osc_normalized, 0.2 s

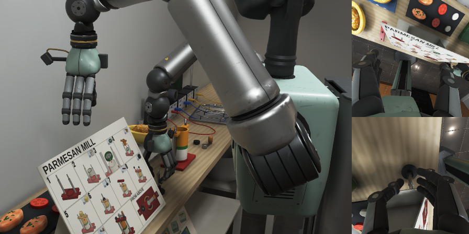R 334 -400 63, -5 3 -100, -94 35 6, 28, tips 0 -24 145, 23 22 147, 0 22 146, -23 22 146. L 482 -63 376, 0 0 -100, 0 -100 0, 126, tips 0 76 145, 23 -74 147, 0 -74 147, -23 -74 147. Base. Camera 213 964 697, 5 -95 -30, -100 -7 5

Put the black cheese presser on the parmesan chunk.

[0.000, 0.000, 0.000, 0.000, 0.000, 0.000, 0.70, 0.000, 0.028, -0.001, 0.000, -0.030, -0.001, 0.000, -0.032, 0.000, 0.000, -0.024, -0.001, 0.000, 0.000, 0.000, 0.000, 0.000, 0.000, -1.00, 0.000, 0.000, 0.000, 0.000, 0.000, 0.000, 0.000, 0.000, 0.000, 0.000, 0.000, 0.000, 0.000, 0.000, 0.000]
